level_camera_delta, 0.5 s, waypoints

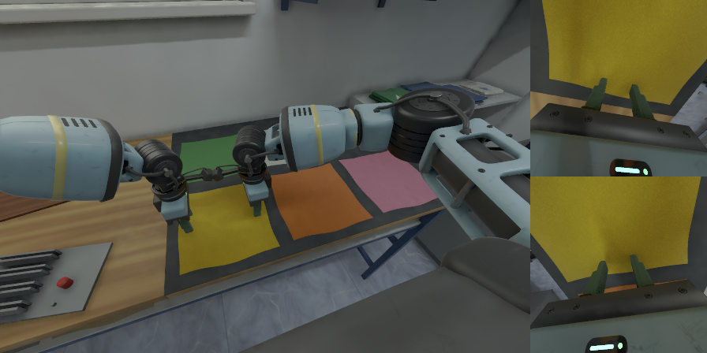R -30 454 333, 0 100 -1, -30 1 95, 41. L -209 453 282, 0 100 0, 30 0 -95, 41. Base. Head -18 45. Camera 484, 0 71 71, 100 0 0

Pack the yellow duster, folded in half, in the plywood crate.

R500516500500500500500 L500515499 B500500500
